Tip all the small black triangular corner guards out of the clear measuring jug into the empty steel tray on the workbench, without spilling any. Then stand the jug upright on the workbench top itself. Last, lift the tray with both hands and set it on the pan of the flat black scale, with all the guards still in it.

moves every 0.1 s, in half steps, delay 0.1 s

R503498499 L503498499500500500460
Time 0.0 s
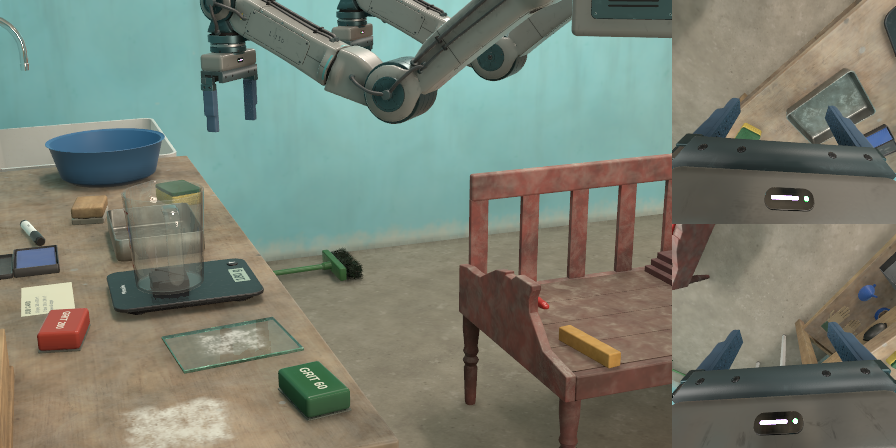C517 R509584790500600500453500412110e584563750 L453585684500600500453500412110e528564644

L503500492501498503460
L504502484500498506460
L507508464502494513500
L508516443503490520500
L511526419504484529460
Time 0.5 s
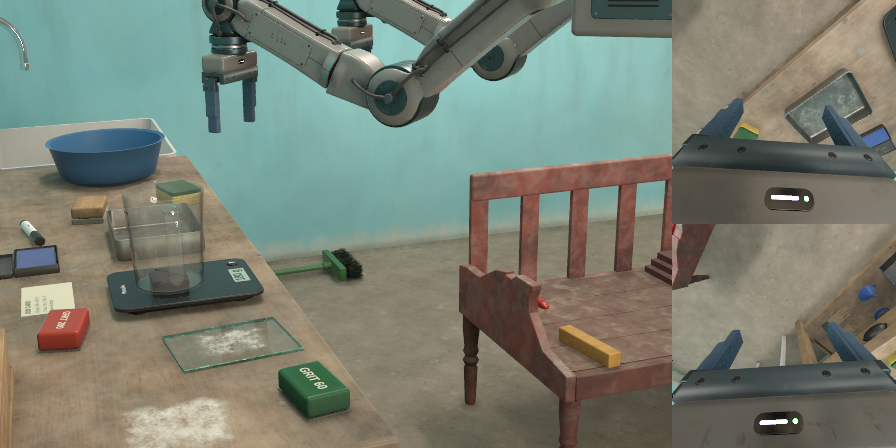C517 R509585790500600500453500412110e584563750 L454586681496600500455499411080e531568641

L512532398504480536461
L514536386504478542500
L514536380505478544500
L514536380505478544500
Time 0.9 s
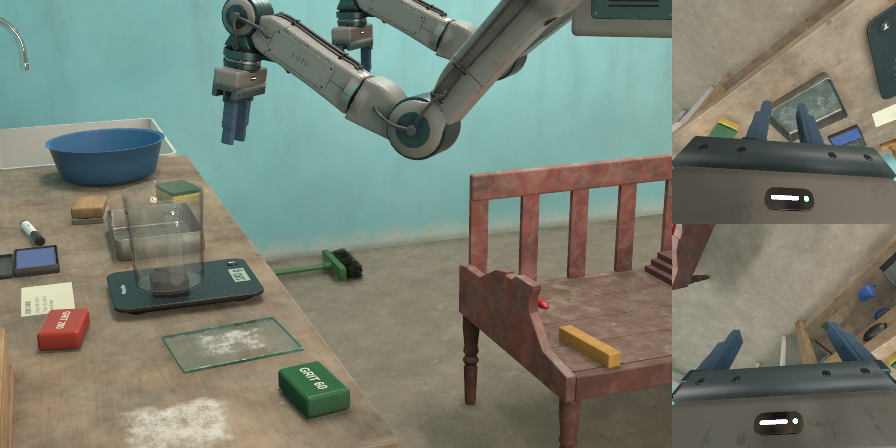C517 R509584790500600500453500412110e584563750 L455591665477597501466493406032e541582625

L514534380505478544500
L514534380505478544500
L514534380505478544500
L514534380505478544500
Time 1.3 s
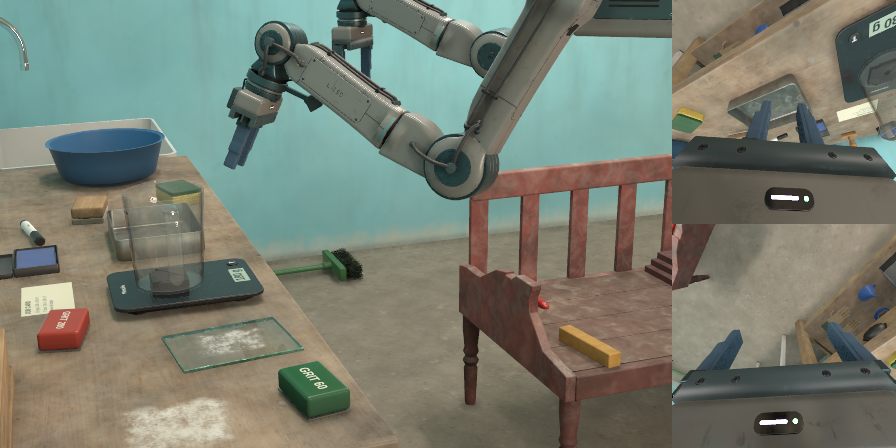C517 R509584790500600500453500412110e584563750 L457597646454589500480489403032e554591604

R503496499 L517532378505478544500
L517532378505478544500
L517532378505478544500
L517532378505478544500
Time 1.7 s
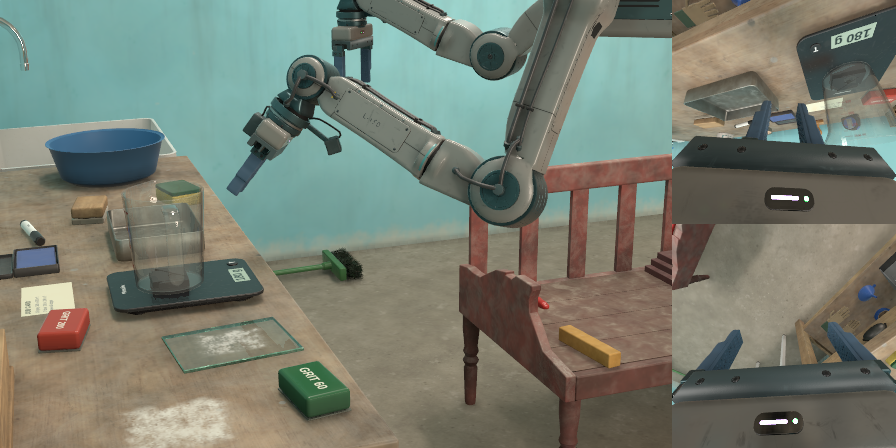C517 R509584789500600500453500412110e584563750 L459603627434575495495489401032e568593580

L519530379505478544500
L519526379505476544500
L516522380505478544500
L510506380505478544500
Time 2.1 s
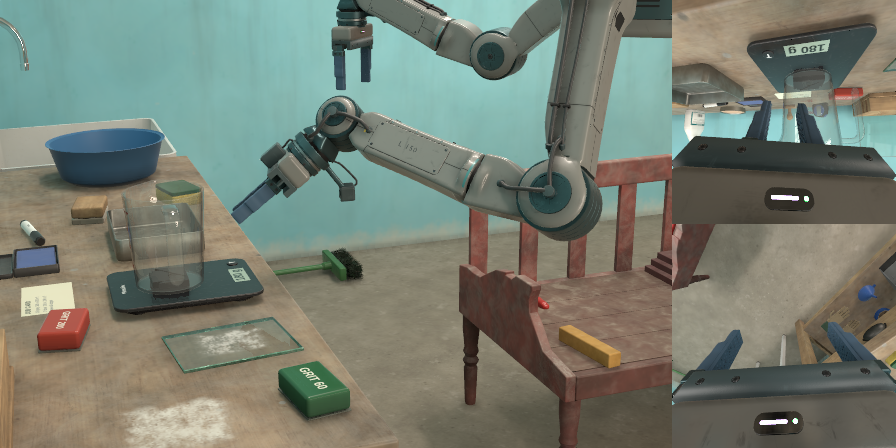C517 R509584789500600500453500412110e584563750 L461608608419558488510492401032e580588560

L503486382505478544500
L494464389506478543500
L488450400505480540500
L485448420503484533500
